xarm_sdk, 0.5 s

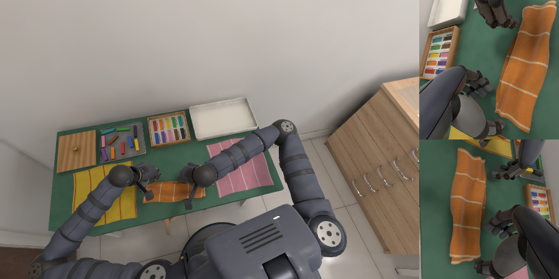R 369 63 68, -5 -29 -96, 67 70 -25, 52, tips 15 14 124, 21 81 126, 4 80 125, -13 80 121, -27 84 111. L 419 242 55, -10 23 -97, -60 76 25, 52, tips 15 -13 124, 21 -82 125, 4 -80 125, -13 -80 121, -27 -82 109. Base. Camera 110 106 924, 45 -16 -88, -28 -96 3
right.set_servo_cartesian([368.8, 62.7, 68.3, -165.5, 9.3, 139.0])
right.set_gripper_position(457)
right.move_thumb(15.1, 13.8, 124.4)
right.move_index(21.2, 80.7, 125.8)
right.move_middle(4.2, 80.2, 125.3)
right.move_ring(-12.6, 80.1, 121.3)
right.move_little(-26.8, 83.6, 110.7)
left.set_servo_cartesian([418.7, 242.3, 54.9, 165.6, 3.3, -143.0])
left.set_gripper_position(464)
left.move_thumb(15.1, -13.2, 124.4)
left.move_index(20.8, -81.7, 125.4)
left.move_middle(4.4, -79.6, 125.5)
left.move_ring(-12.6, -80.3, 121.2)
left.move_little(-27.3, -81.6, 109.4)
base.move(0.0, 0.0, 0.0)

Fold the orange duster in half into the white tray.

right.set_servo_cartesian([352.6, 90.1, 60.0, -168.4, 14.5, 154.5])
right.set_gripper_position(450)
right.move_thumb(15.1, 13.4, 124.4)
right.move_index(21.3, 79.7, 125.8)
right.move_middle(4.2, 79.3, 125.3)
right.move_ring(-12.6, 80.4, 121.3)
right.move_little(-28.3, 83.9, 109.6)
left.set_servo_cartesian([423.8, 225.2, 48.3, 168.1, 4.1, -156.8])
left.set_gripper_position(446)
left.move_thumb(15.2, -13.8, 124.4)
left.move_index(20.8, -79.6, 125.4)
left.move_middle(4.4, -79.8, 125.5)
left.move_ring(-12.6, -80.7, 121.2)
left.move_little(-27.3, -81.7, 109.4)
